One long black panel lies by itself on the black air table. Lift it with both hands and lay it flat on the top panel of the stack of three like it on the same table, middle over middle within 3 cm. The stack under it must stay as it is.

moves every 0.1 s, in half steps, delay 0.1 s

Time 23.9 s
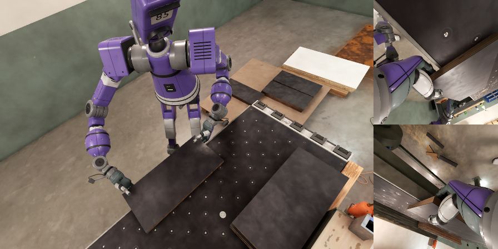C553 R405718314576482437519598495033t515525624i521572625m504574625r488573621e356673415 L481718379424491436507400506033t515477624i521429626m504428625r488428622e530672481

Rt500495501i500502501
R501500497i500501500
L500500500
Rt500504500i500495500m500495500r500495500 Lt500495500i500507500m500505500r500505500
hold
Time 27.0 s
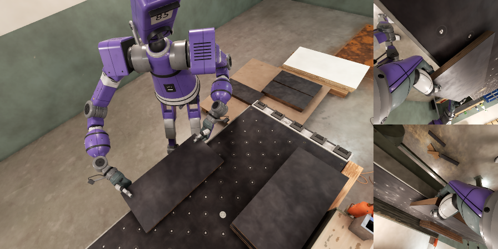C553 R406712312575481437519598493015t515536624i521564626m504566625r487566621e354671414 L482712378424492436506400505012t517463624i521436626m503437625r487439621e530671482

R515450482491500492500 L513452483t500475489i499520493
R515452482491502492500 L515454482
R513464488493502492500 L513466488
R508478493496500493500 L508480493499500503500
R505486496 L503488497
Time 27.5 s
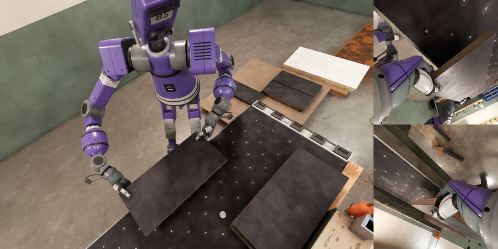C553 R409701308574476438522597489015t515536624i521565626m504566625r487566621e353669412 L485701374424492436506400505012t517464624i521436626m503437625r487438621e534671480

hold
hold
R500498500496500495500 Lt499475489
hold
hold
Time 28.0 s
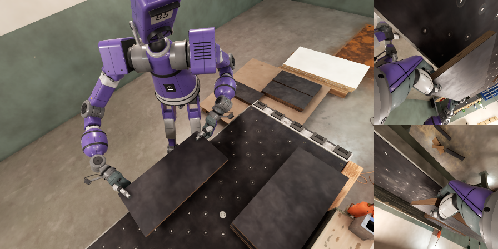C553 R410701307574475438523597489015t515536624i521565626m504566625r487566621e353669412 L485700374424491436507400506012t516464624i521436626m503437625r487438621e534671480

hold
hold
R509494495 L507496496
R520492489 L518494490
R533490479496500495500 L531492480
R547488470 L547488470
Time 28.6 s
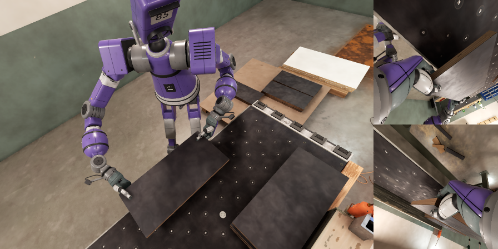C553 R412700306574475438523597488015t515536624i521565626m504566625r487566621e355669409 L488700372424491436507400505012t516464624i521436626m503437625r487438621e537671478

R562482459 L561484460
R573482453 L571484454
R580482455 L579486458
R586484462 L585486462
R590486471 L588488472
